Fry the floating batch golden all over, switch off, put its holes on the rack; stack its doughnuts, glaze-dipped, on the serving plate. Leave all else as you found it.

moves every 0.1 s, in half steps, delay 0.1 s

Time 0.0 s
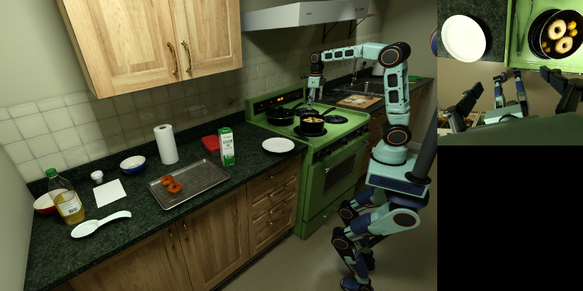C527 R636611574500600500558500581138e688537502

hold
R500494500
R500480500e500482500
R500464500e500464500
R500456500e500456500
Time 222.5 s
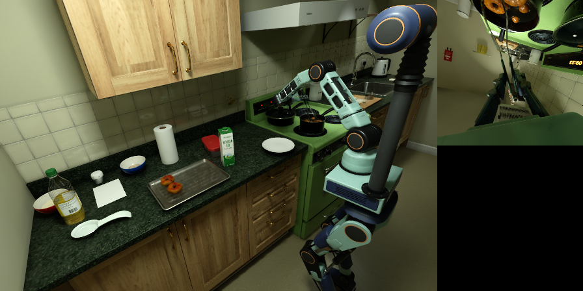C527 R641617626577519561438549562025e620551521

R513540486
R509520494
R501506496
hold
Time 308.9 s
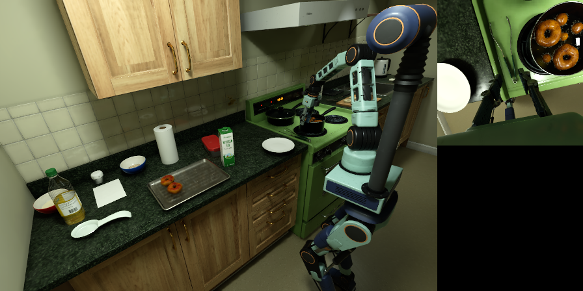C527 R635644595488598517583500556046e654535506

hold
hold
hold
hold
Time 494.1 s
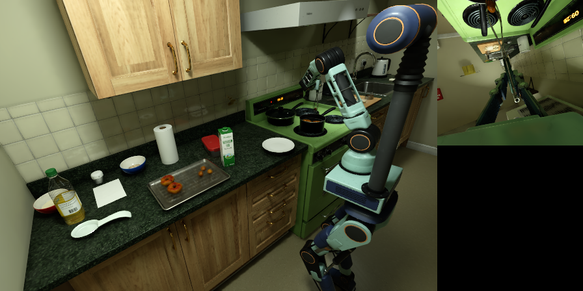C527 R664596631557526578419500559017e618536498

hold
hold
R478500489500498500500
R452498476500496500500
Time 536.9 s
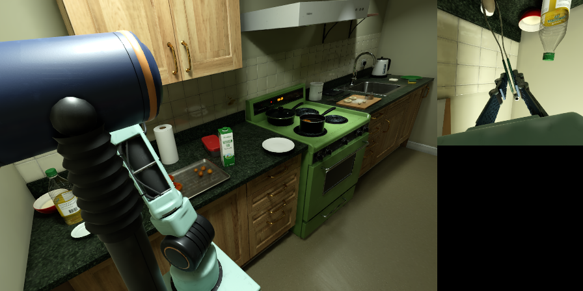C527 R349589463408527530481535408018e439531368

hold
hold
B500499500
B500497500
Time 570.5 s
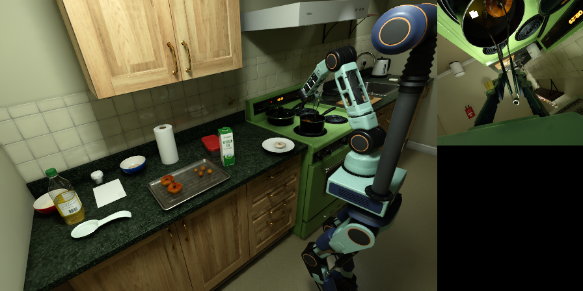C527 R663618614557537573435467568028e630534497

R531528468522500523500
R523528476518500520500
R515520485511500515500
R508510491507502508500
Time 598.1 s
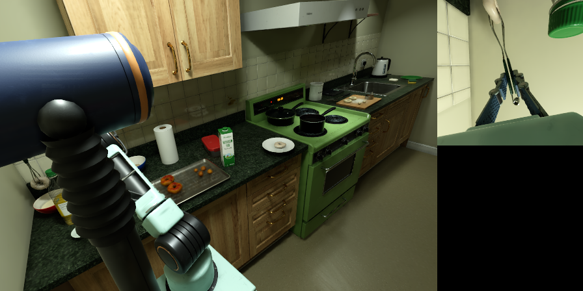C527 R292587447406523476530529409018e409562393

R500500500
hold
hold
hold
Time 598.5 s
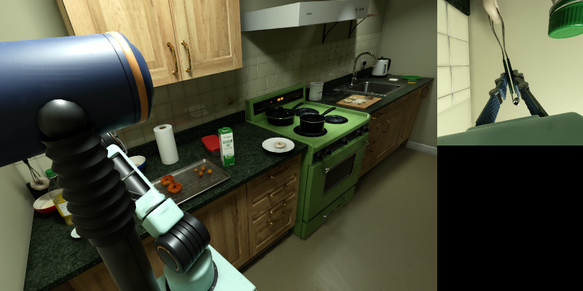C527 R292588447406523476530529409018e409562393

hold
hold
hold
hold
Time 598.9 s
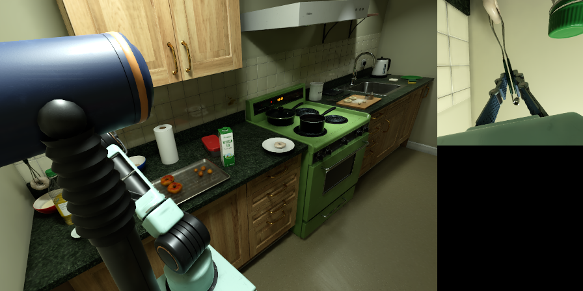C527 R292588447406523476530529409018e409562393

hold
hold
hold
hold
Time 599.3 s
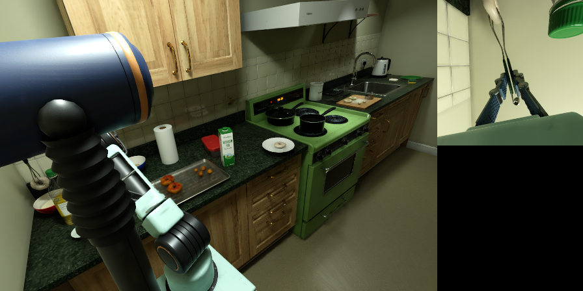C527 R292588447406523476530529409018e409562393

hold
hold
hold
hold
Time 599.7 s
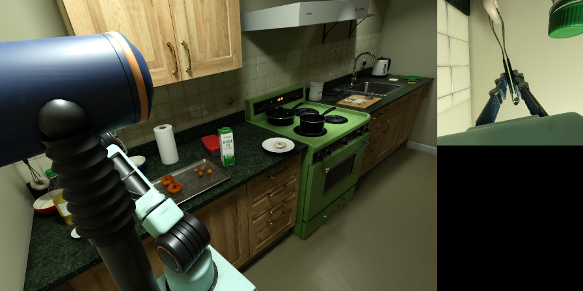C527 R292588447406523476530529409018e409562393

hold
hold
hold
hold
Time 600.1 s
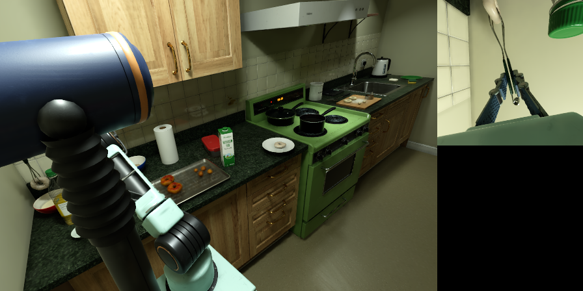C527 R292588447406523476530529409018e409562393

hold
hold
hold
hold
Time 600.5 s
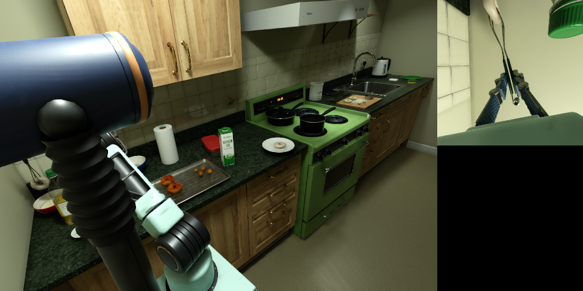C527 R292588447406523476530529409018e409562393

hold
hold
hold
hold
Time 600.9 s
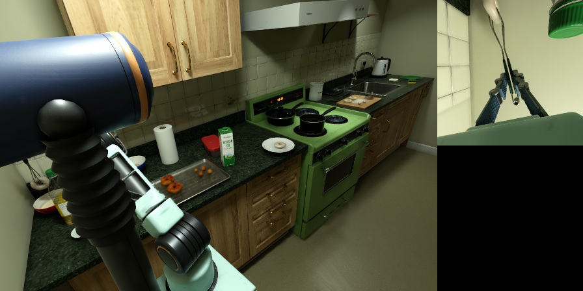C527 R292588447406523476530529409018e409562393

hold
hold
hold
hold
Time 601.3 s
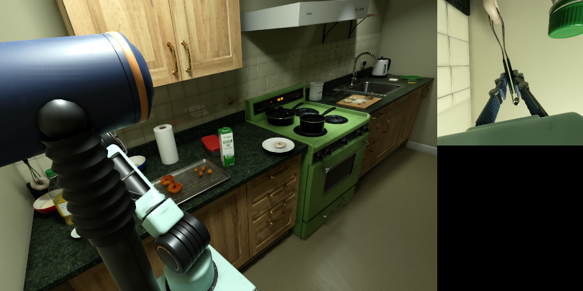C527 R292588447406523476530529409018e409562393

hold
hold
hold
hold
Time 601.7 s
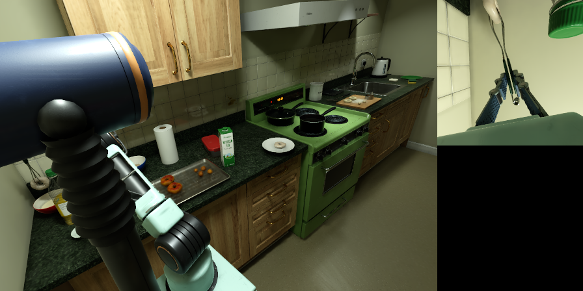C527 R292588447406523476530529409018e409562393

hold
hold
hold
hold
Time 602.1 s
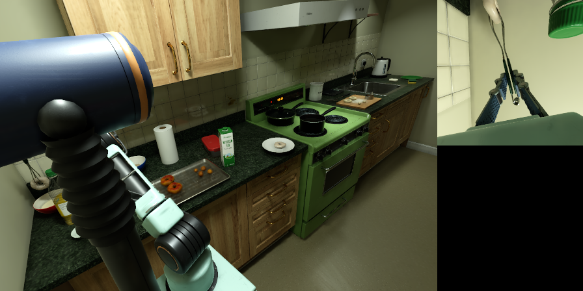C527 R292588447406523476530529409018e409562393

hold
hold
hold
hold
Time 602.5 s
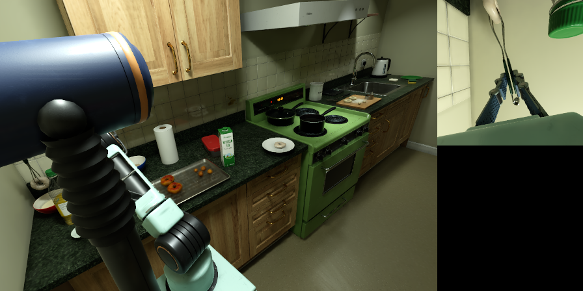C527 R292588447406523476530529409018e409562393

hold
R504500501
R525500509498504500500
R549500518496510501500
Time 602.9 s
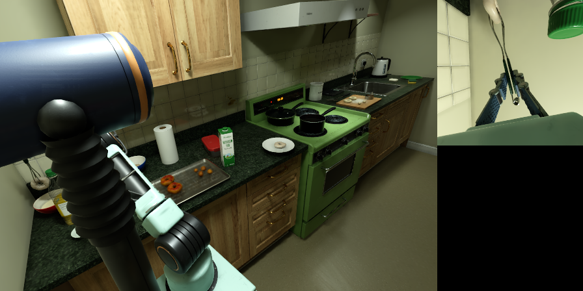C527 R294588448405523477529528409018e410561392

R574498526494514501500
R588500527496518499500
R593502524499522496500
R590500517501524494500
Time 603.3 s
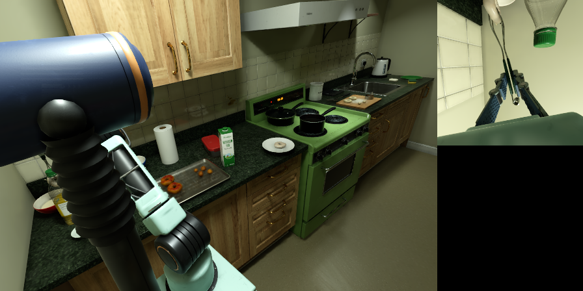C527 R312588454403522490516526405018e419548386

R587498514506526493500
R583500513506528493500
R581500513506530493500
R581502515506530491500
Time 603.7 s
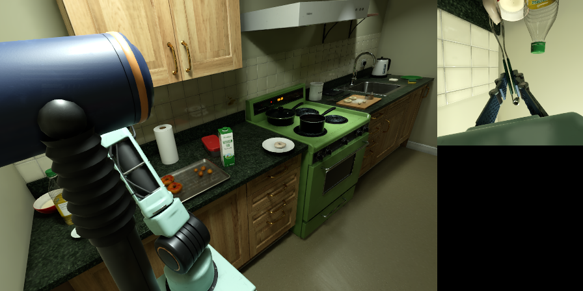C527 R331588457404526512496529404018e430536374

R580502517504526491500
R574502517504524491500
R561500519502518492500
R544498515499512496500
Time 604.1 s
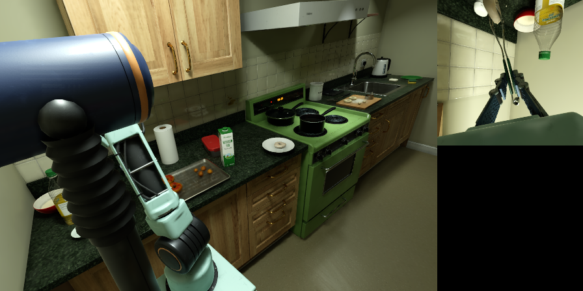C527 R347588461410532530481533407018e440529366

R522500511
R505500503500502498500
hold
hold
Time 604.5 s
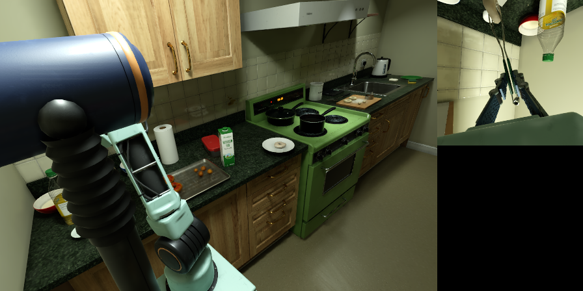C527 R350588462411533532479533408018e442528366

hold
hold
hold
hold
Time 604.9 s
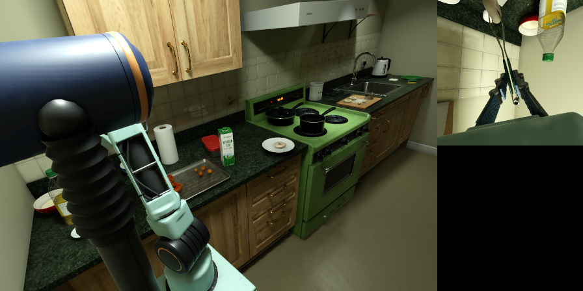C527 R350588462411533532478532408018e442528366

hold
hold
B500499500
B499497500
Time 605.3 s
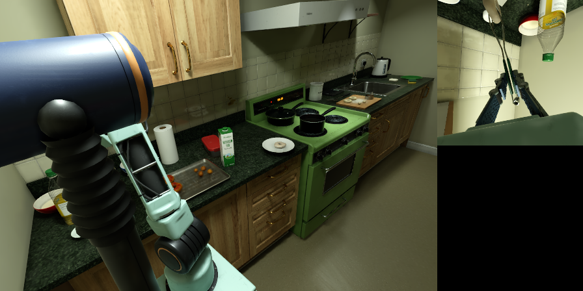C527 R350588462411533532478532408018e442528366

B499495500
B499494500
B499492500
B498491500
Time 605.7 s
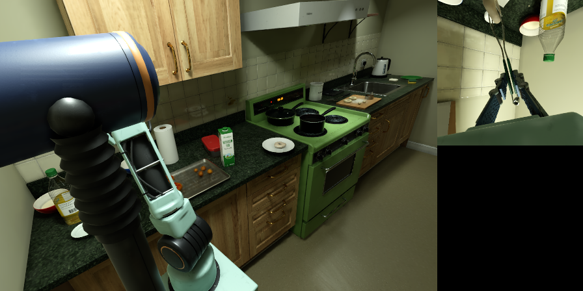C527 R352588464411533532479532408018e444528367

B498489500
B498487500
B498485500
B497484500
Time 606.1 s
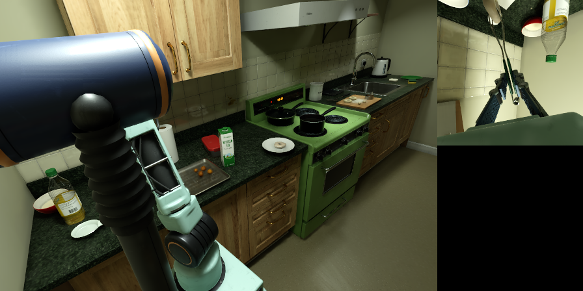C527 R357588467411533532478532408018e449528370

B496483500
B496481500
B497480500
B496478500
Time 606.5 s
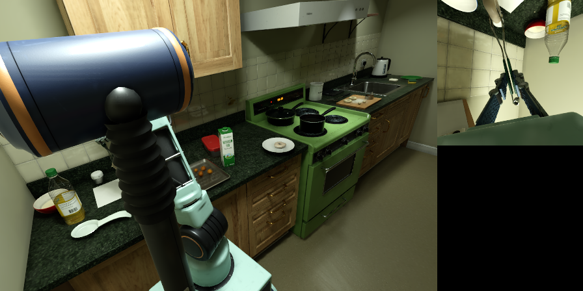C527 R364588471411533532478533408018e456528375

B496477500
B496475500
B495474500
B495473500
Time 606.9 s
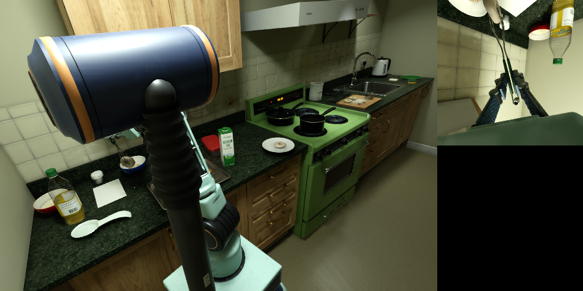C527 R373588477411533532478532408018e465528380

B495472500
B495471500
B494470500
B494469500
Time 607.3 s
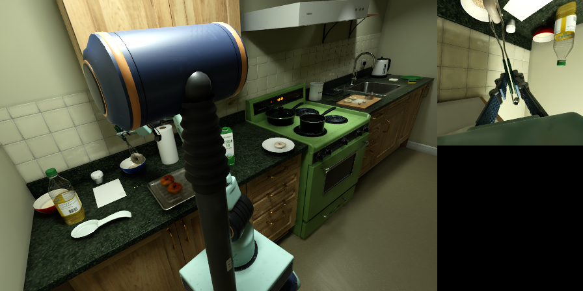C527 R384588484411533532478532408018e476528387

B494467500
B494466500
B494465501
B494465501
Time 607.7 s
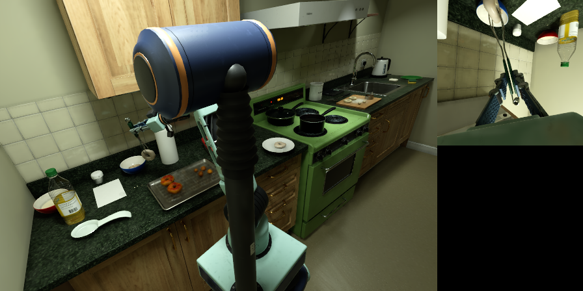C527 R397588492411533532479532408018e489528395

B494464500
B493463500
B493463500
B493462500
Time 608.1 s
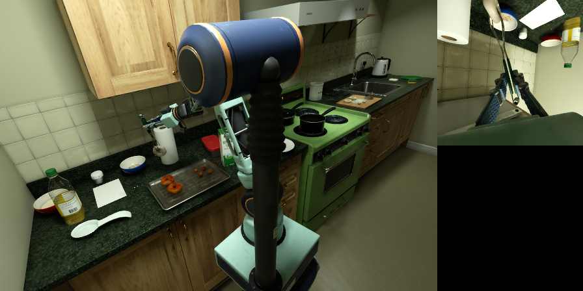C527 R411588501411533532479532408018e503528404

B493461500
B493461500
B493460500
B493460500
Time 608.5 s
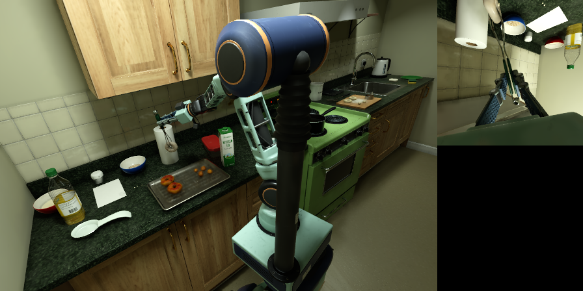C527 R425588510411533532479532408018e518528413

B492460500
B492459500
B493460500
B493460500
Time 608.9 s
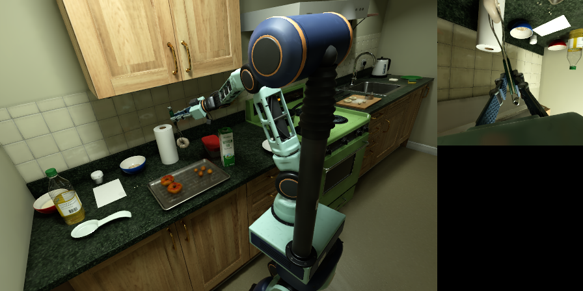C527 R441588520411533532479532408018e533528423

B493460500
B493459500
B493459500
B492459500
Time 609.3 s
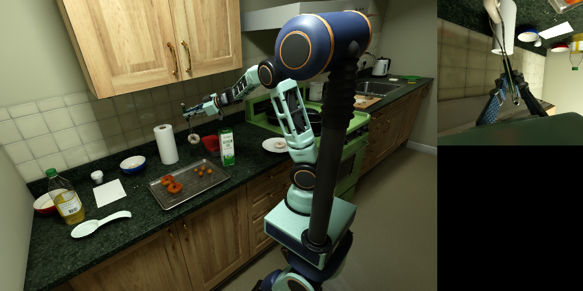C527 R456588530411533532479532408018e548528433

B492460500
B493460500
B493460500
B493461500
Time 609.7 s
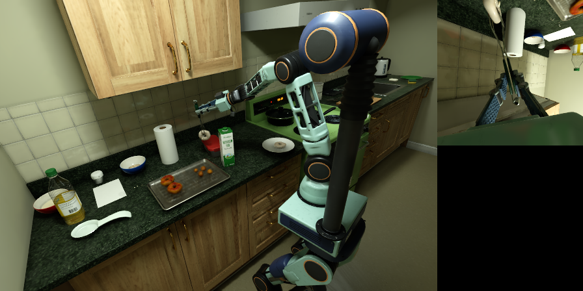C527 R471588539411533532479532408018e564528442

B493462500
B493463500
B493463501
B494464501
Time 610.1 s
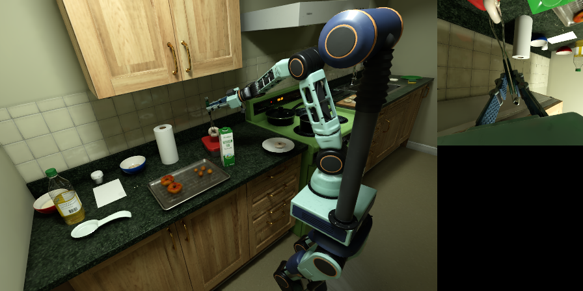C527 R486588548411533532479532408018e578528451

B494464500
B494465500
B494466500
B494467500
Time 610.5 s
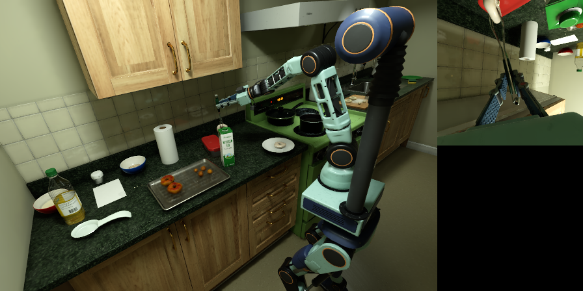C527 R499588556411533532479532408018e591528460

B494468500
B494470500
B494470500
B495472500
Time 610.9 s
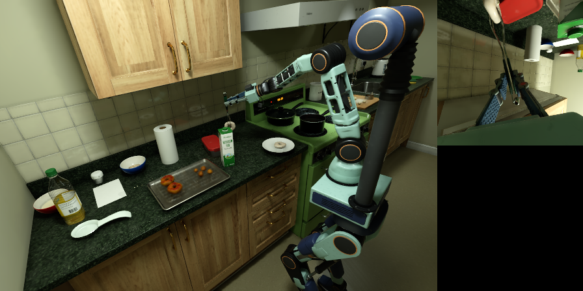C527 R511588564411533532479532408018e603528467

B495472500
B495474500
B496475500
B496476500
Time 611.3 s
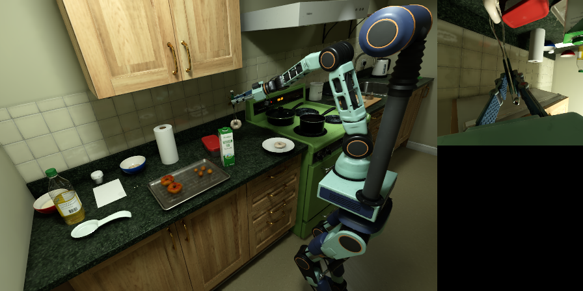C527 R521588570411533532479532408018e613528473

B496478500
B496480500
B496481500
B497482500
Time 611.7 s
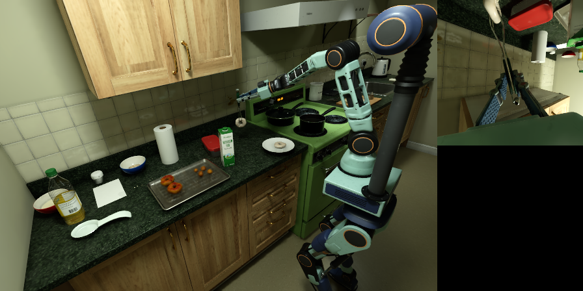C527 R528588575411533532479532408018e621528478

B497484500
B498485500
B498487500
B498488500
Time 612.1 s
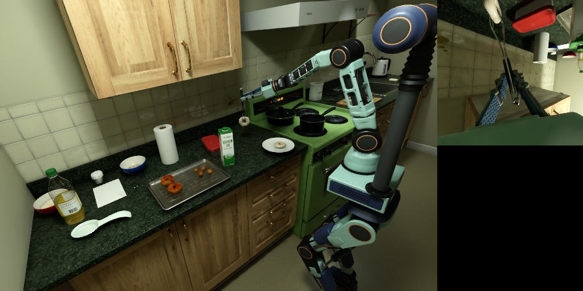C527 R534588579411533532479532408018e626528482

B498490500
B498492500
B499494500
B499495500
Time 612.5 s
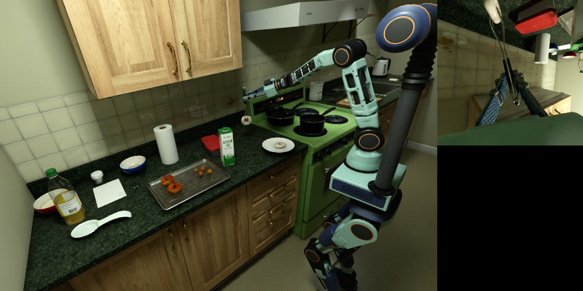C527 R537588580411533532479532408018e630528484

B499496500
hold
hold
hold
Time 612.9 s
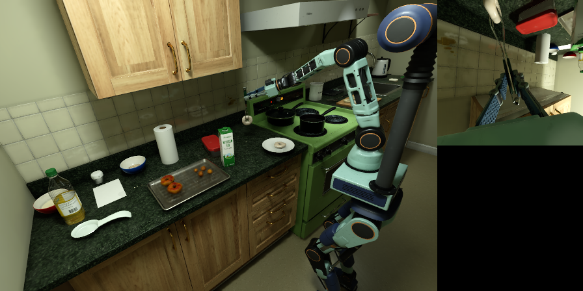C527 R538588581411533532479532408018e631528485

hold
hold
hold
hold
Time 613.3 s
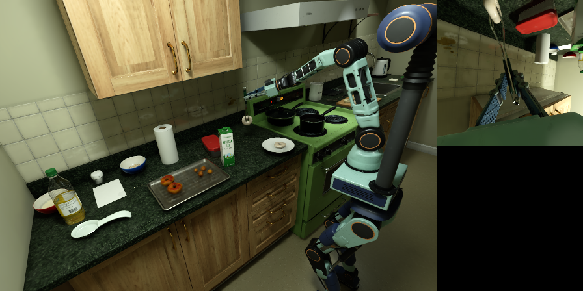C527 R538588581411533532479532408018e631528485

hold
hold
hold
Re487502495
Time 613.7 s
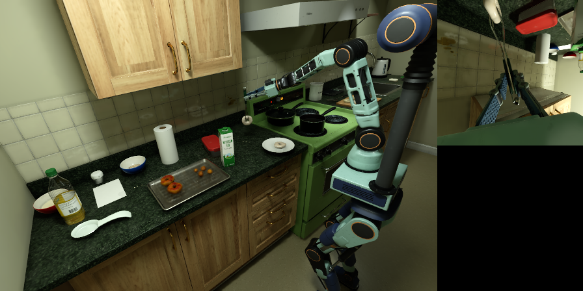C527 R538588581411533532479532408018e631528484

Re476506489
Re470508486
Re468508487
Re466508487
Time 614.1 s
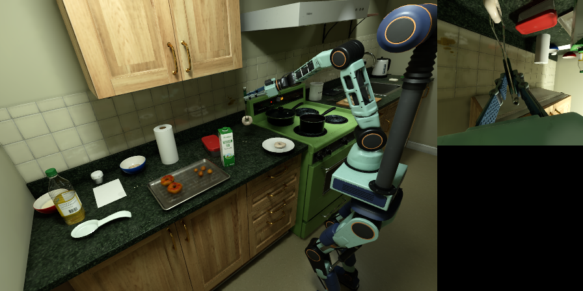C527 R538588581411533532479532408018e625530482

Re462512486
R500500500e459516483
R498500502e459518483
R486506499500506498500e469512481
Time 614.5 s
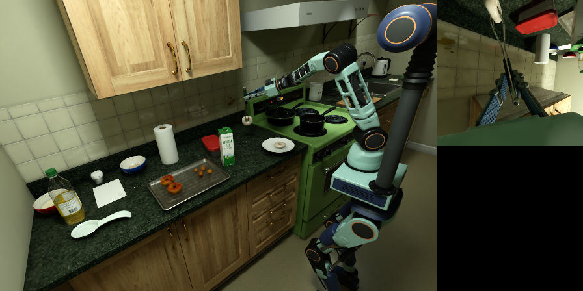C527 R538588581411533532479533408018e616533478

R472512498501512494500
R458520493502518488500
R451526488503522484500
R450530477503526484500
